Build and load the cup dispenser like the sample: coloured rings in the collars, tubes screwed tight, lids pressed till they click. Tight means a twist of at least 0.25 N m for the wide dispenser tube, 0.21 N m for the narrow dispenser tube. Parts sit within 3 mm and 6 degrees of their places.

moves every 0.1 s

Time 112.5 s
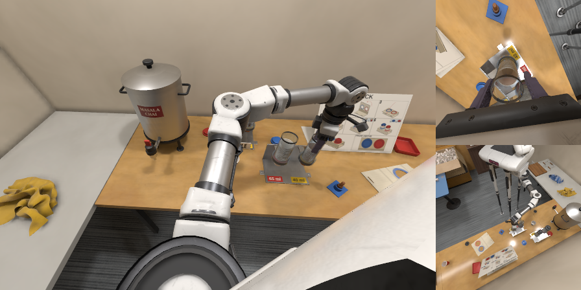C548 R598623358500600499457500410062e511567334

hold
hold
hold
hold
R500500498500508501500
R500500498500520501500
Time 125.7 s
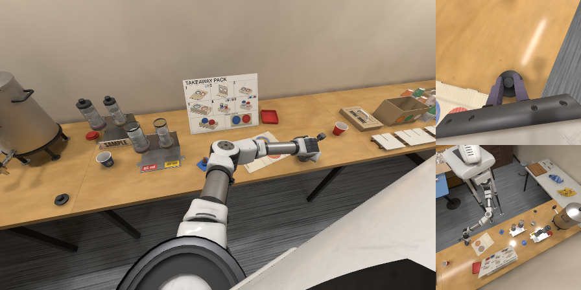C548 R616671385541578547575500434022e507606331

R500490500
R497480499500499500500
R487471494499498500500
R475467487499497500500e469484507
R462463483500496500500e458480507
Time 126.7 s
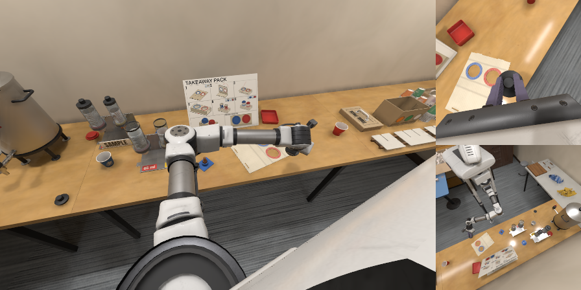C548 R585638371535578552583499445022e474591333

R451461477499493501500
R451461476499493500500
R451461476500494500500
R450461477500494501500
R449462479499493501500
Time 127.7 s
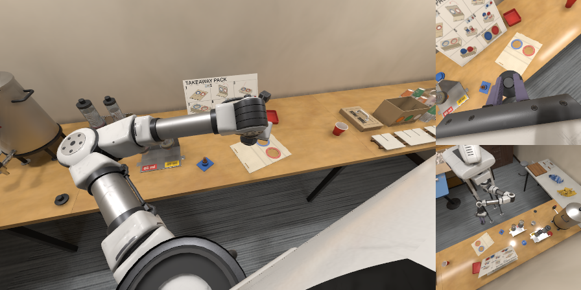C548 R527601354517579559596500473022e429574308

R433487513500482500500
R432492510500481500500
R431497505500481500500
R431502502500482501500
R431504502500482501500
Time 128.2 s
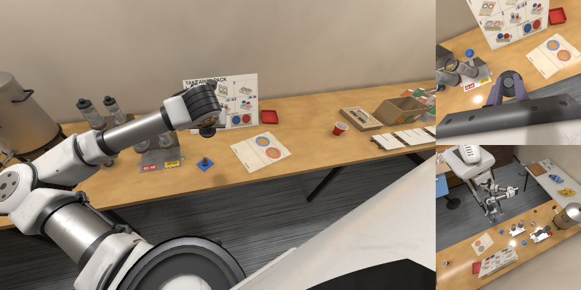C548 R490597359496579561600500507022e413576285

R431505503500483500500
R432505506500484500500
R433505510500485501500
R434504513500485501500
R436503514501486501500
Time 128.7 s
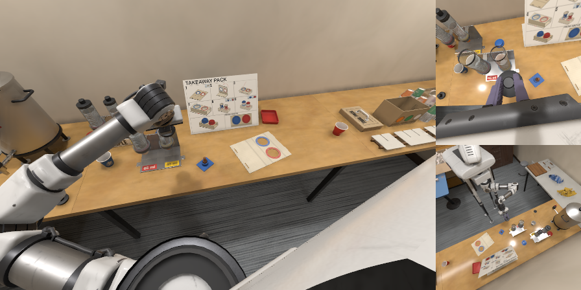C548 R453600363478579557593500536022e406580266

R443503513501488500500
R453502511500490500500
R466501508500493501500
R478501505500496501500
R490500502
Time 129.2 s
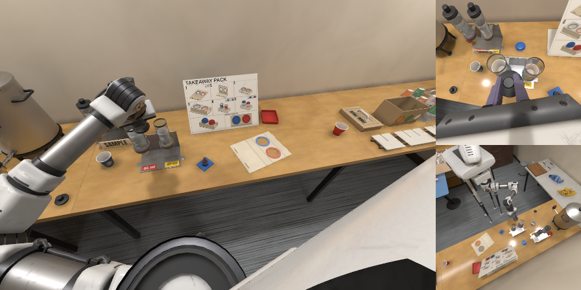C548 R431601368469579553587500550022e405580261

R497500501
hold
hold
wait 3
R493500505
R483501511
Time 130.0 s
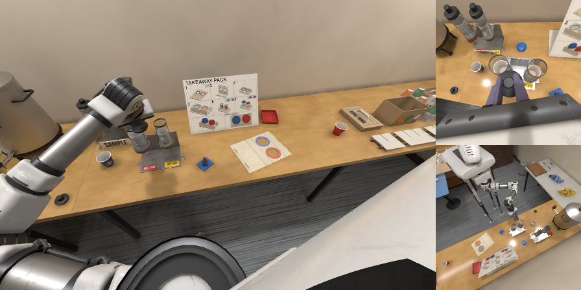C548 R429601369469579553586500550022e405581261

R474503517499499499500
R469505521498499498500
R475508519494500496500
R485509514491500494500
R494506507493500496500
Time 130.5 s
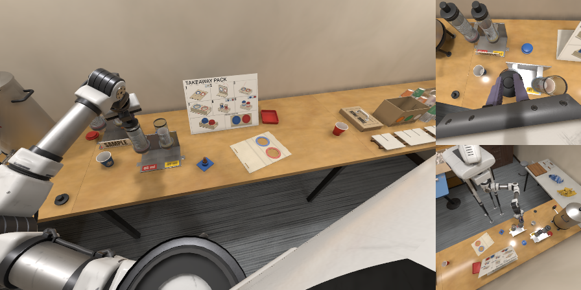C548 R416605378474585546586499551022e407580268

R499502502497500498500
R500504501497500498500
R499507502496500497500
R498507504
R498504504
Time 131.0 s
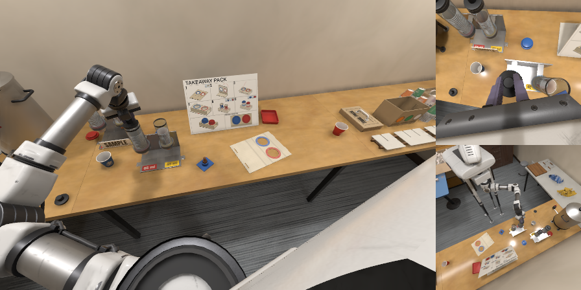C548 R415607380477589540586499551022e408580271

R498501502501500501500
R499501501504500502500
R500502500507500504500
R500503500510500506500
R501504499509500506500
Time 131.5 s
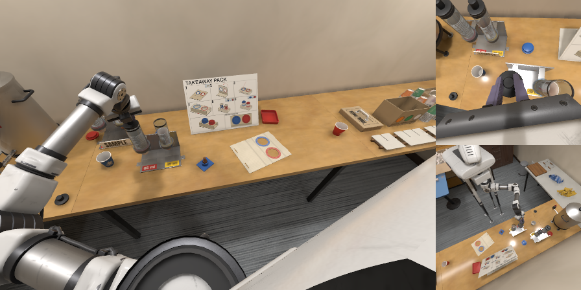C548 R415608380472583548586499551022e407582268

R501506499508500504500
R501507500
R500509500501500501500
R500512501
R500514501
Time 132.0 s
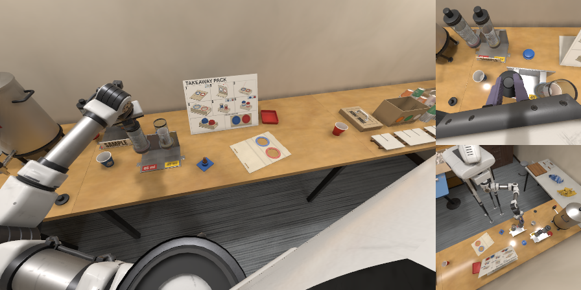C548 R415609380468577555586500551022e406585264

hold
hold
R500510501
R500506501
R500503501
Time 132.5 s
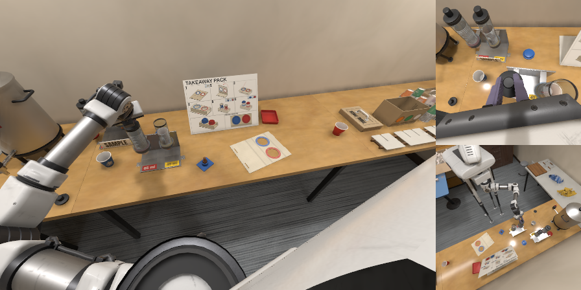C548 R415609380468577555586500551022e406585264

R500500500
R500499500
hold
hold
R500499500500500500521
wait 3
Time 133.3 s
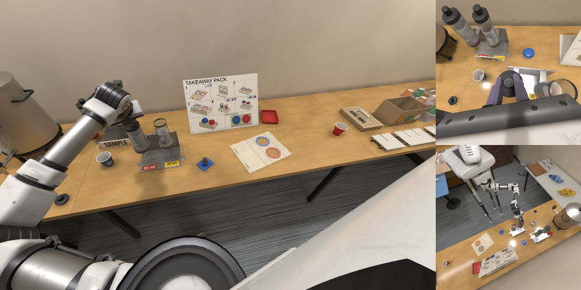C548 R415609380469578554586500551023e406584264

hold
hold
hold
hold
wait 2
R500491500500500500505
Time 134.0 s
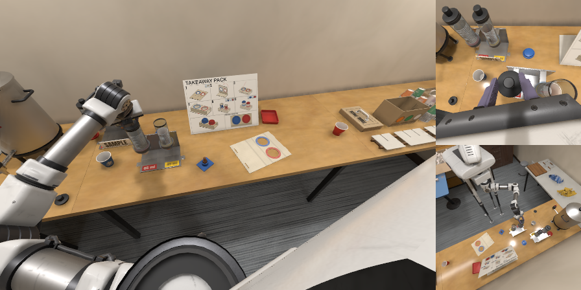C548 R415608380469578554586500551043e406584264

R496482498500499500500
R483480488500496500500
R467483477500493500500
R455485469500490500500
R448487464499489500500
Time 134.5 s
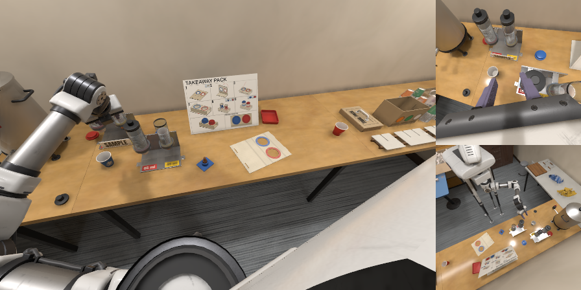C548 R400599369462578550579500561048e405580257

R445490462499488500500
R444493462500488500500e499503472
R444500462500488500500e500507472
R445508462500488500500e501507472
R448519464500489500500
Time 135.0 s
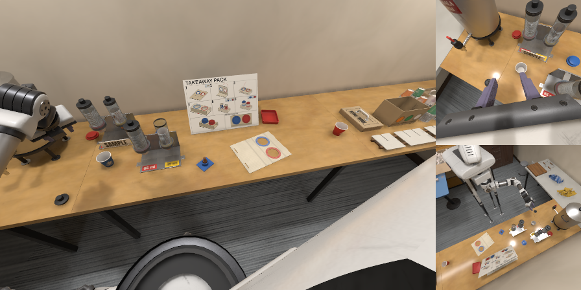C548 R370599349453579540564499577048e404581241

R452528466500490500500
R460541471499491500500
R468551476499493500500
R474557481500495501500
R477559482500495501500
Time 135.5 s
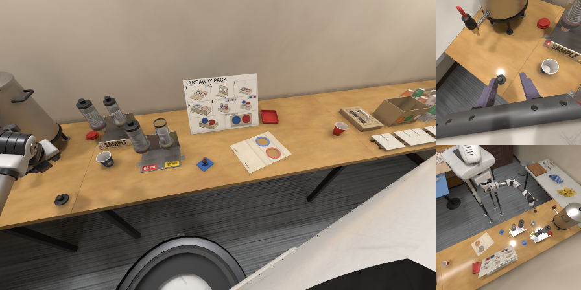C548 R351624335448579533553500585048e407594231

R479559483500495500500
R478558483500496500500
R481551485500496500500
R484542487500497500500
R489530491500498500500
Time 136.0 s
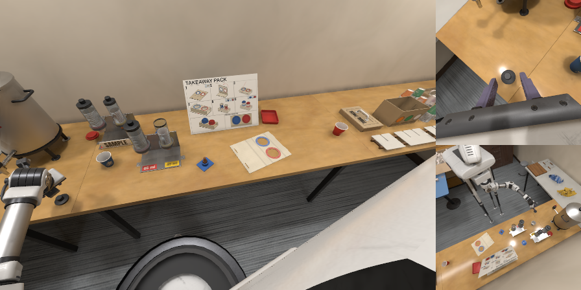C548 R341652327446579529547500588048e411607228

R493520494500498500500
R497509497
R499502499
hold
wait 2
R496509502
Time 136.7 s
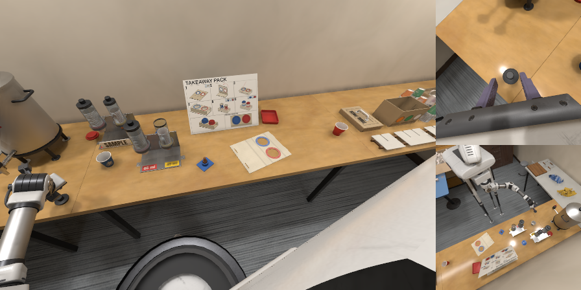C548 R339655326446579528546500589048e412610228

R493519504
R490527506
R489530506
R491526505
R493518503
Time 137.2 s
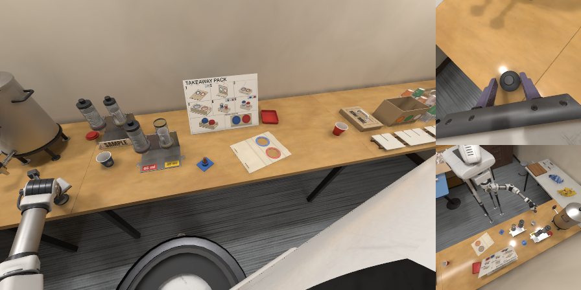C548 R335668328446579528546500589048e412614234

R497509502
R499503500
hold
hold
R500500500500500500463
hold
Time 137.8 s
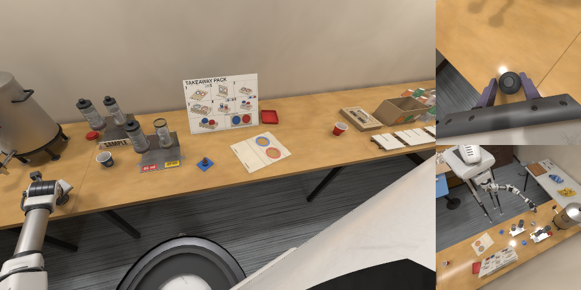C548 R334671329446579528546500589048e413615235

hold
hold
hold
hold
hold
hold
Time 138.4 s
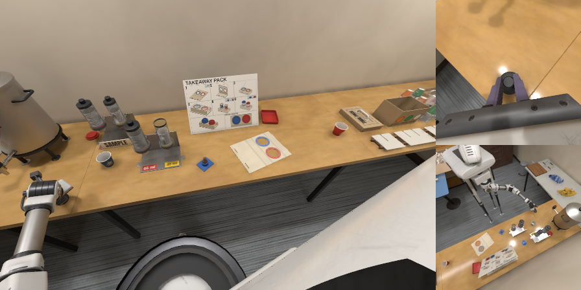C548 R334671329446579528546500589022e413615235

R500491500
R501480501
R507468503500501500500
R514460507500503500500
R521452510500504500500
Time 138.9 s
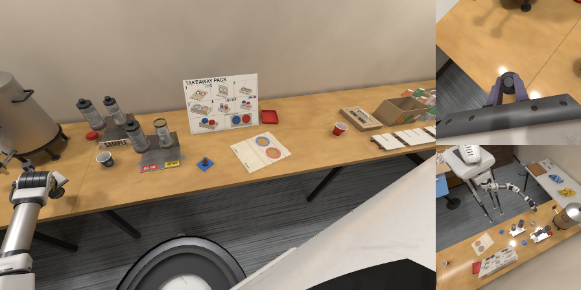C548 R338656331446579530548500588022e411610233

R526447513500505500500
R528444514500505500500
R529444515500505500500
R529444515500505500500
R529445515500505500500
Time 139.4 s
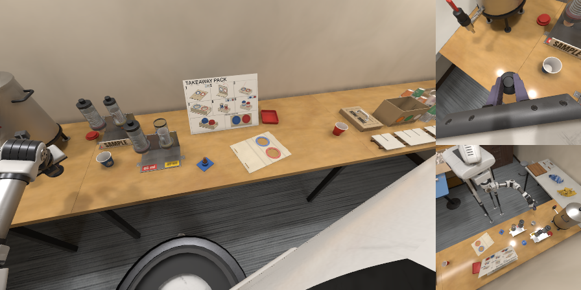C548 R353625338449579535556500583022e407598232

R531446515500505499500e493468508
R534448516500506499500e494469510
R541455518500508500500
R548463519500509500500
R555473520500510500500
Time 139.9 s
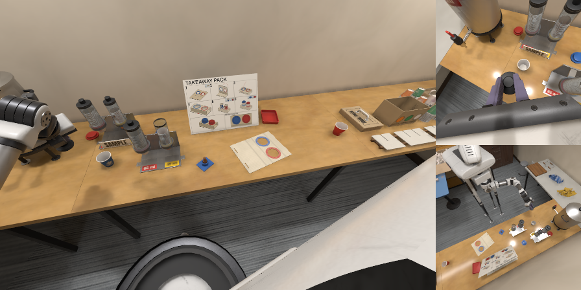C548 R375601347454579541567500574022e405584236

R559482520500511500500
R561490520500512500500
R562495519500512499500
R563501518499513499500
R564506517499513500500
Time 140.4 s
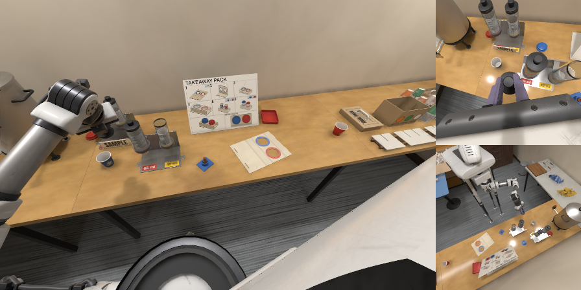C548 R409597357465579550582500557022e404580245

R563507517500514500500
R561507517500514499500
R554506514500512499500
R545505512500510500500
R532503509500508500500
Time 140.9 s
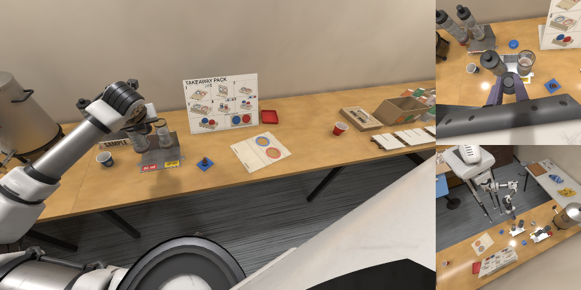C548 R438601365476579557593501538022e405581258

R521502506500506499500
R510501502
hold
hold
hold
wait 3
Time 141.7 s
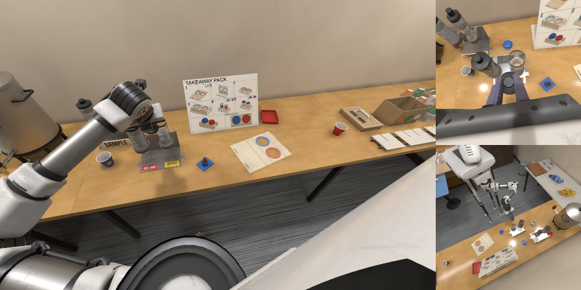C548 R442601366479579557594500535022e405581260

R501501507
R501501514
R502502522
R503502528
R502503530498500500500
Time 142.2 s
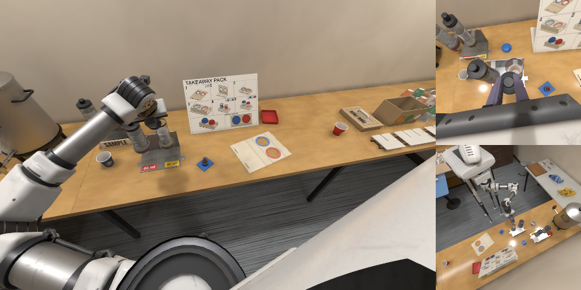C548 R443602375479579557594500535022e407580268

R501506529495500499500
R500507521492500497500
R499507512491500497500
R499503505494500498500
R499501501
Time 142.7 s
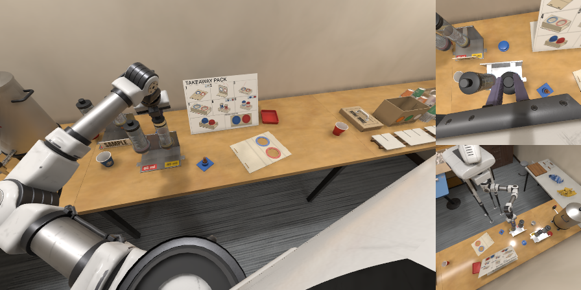C548 R443605384482587546594501534022e411577280

R499504501498500499500
R499508502496500498500
R499507504496500499500
R498504504
R499502503501500501500
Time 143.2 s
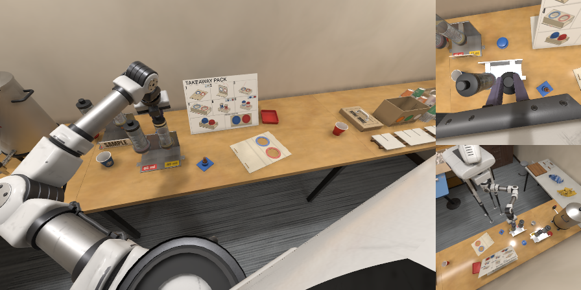C548 R442607386484589542594501534022e412578282

R498502502504500501500
R498503501508500503500
R499504500511500504500
R499506499511500504500
R499506498509500503500
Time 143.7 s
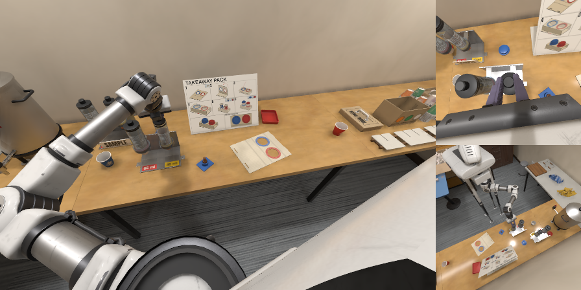C548 R443608386480581554594500534022e410581277

R499508499
R499510500
R499512501
R498514501
hold
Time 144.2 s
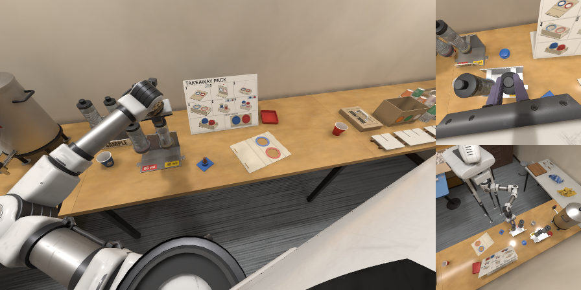C548 R443609386479578559594500534022e409583275

hold
R498510501
R498506501
R498502501
R498499501
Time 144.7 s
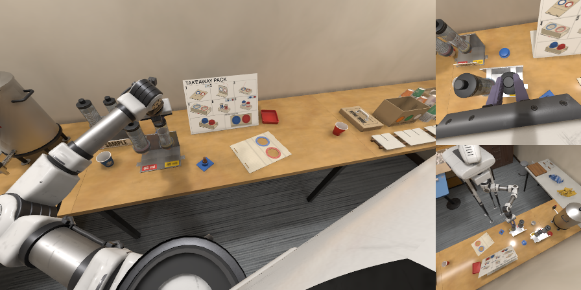C548 R443609385479579558594500534022e409582275

hold
hold
R500500500
hold
R500500500500500500500
hold
R500500500500500500521
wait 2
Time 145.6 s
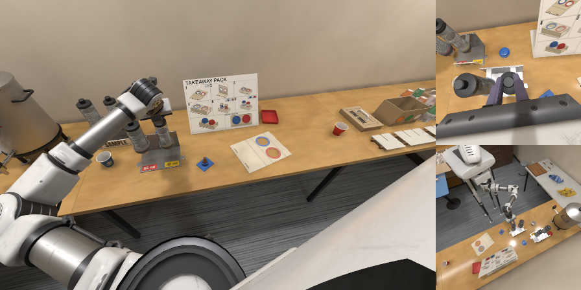C548 R443609385479579557594500534027e409582275

hold
hold
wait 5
R499501500
R498501500501499501500
hold
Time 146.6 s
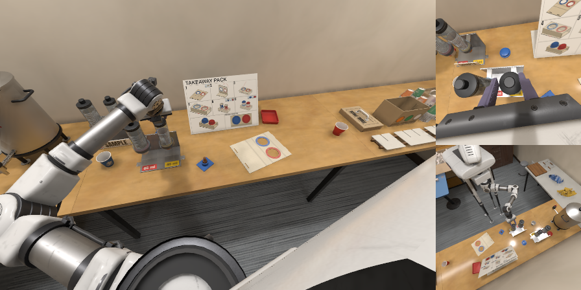C548 R443609385478579558594501535043e409582275

R500500500500500500500
hold
R500499500500500500527
R500492500
R501483499
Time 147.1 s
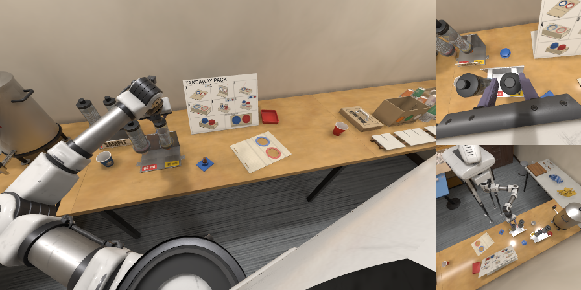C548 R443607385478579558594500535051e409582275

R505477488
R509475474
R514476461
R518478453
R518483453
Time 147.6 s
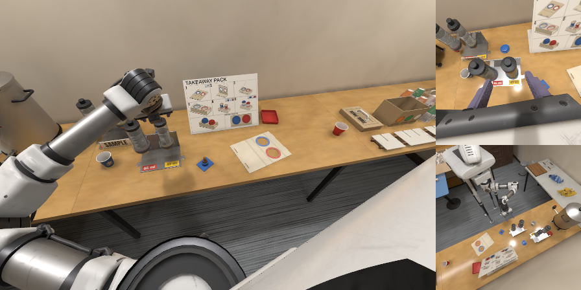C548 R449594367478578558594500535070e407575267

R515489459
R511493469
R508495479
R504498489
hold
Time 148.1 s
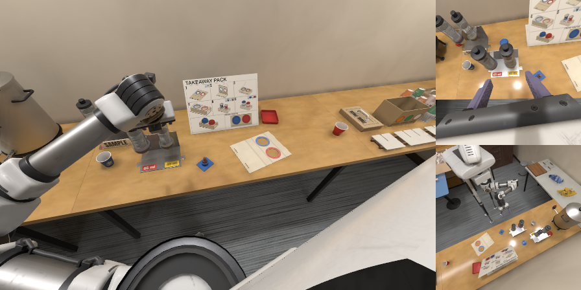C548 R454591354478579558594500535070e405573260

R500500500
hold
hold
hold
hold
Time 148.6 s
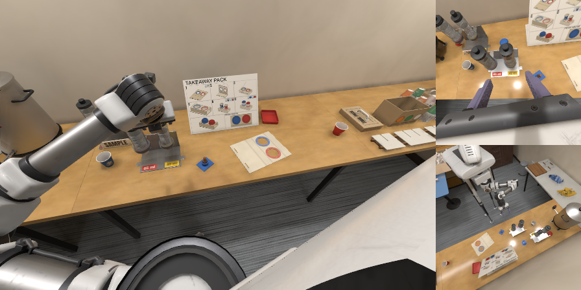C548 R454591354478579558594500535070e405573260

hold
hold
hold
hold
hold
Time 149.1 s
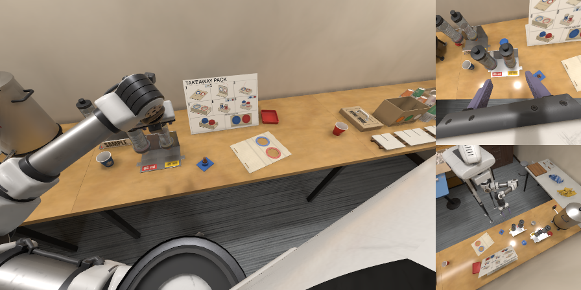C548 R454591354478579558594500535070e405573260

done
